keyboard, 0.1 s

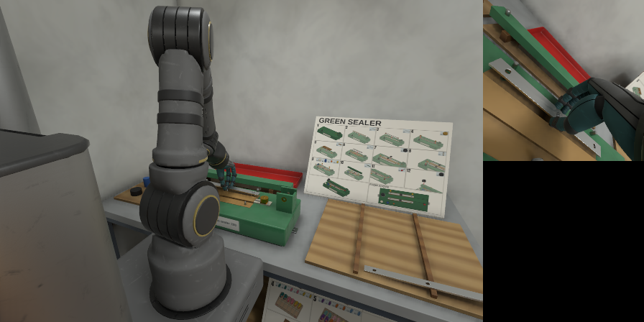R -59 357 740, 1 100 4, 51 -4 86, 13, tips 13 26 105, 20 50 106, 5 52 105. Base. Camera 437, -1 34 94, 100 3 0

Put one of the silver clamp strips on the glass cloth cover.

> x13
